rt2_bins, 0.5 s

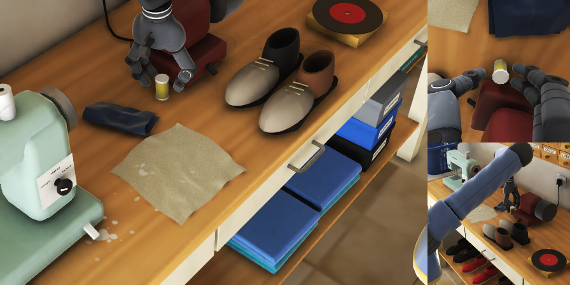R 797 99 52, 2 -10 -99, 97 25 0, 48, tips 0 -36 177, 15 35 178, -15 34 178. Camera -1 990 1028, 42 -58 -70, -78 -62 3

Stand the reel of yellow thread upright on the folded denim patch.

0 128 128 122 128 127 128 174 128 128 128 128 128 128 128 128 128
